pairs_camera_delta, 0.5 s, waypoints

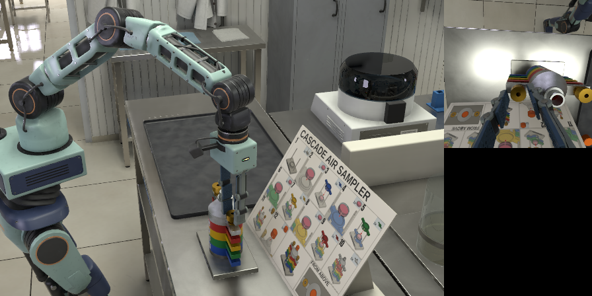R 25 138 1314, 1 88 48, -53 -40 75, 39. Base. Camera 910, -1 -88 -47

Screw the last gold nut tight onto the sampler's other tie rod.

position x=+0 y=+0 z=+0 rotation rx=-0.8 ry=-54.6 rz=-29.8 grip=+1
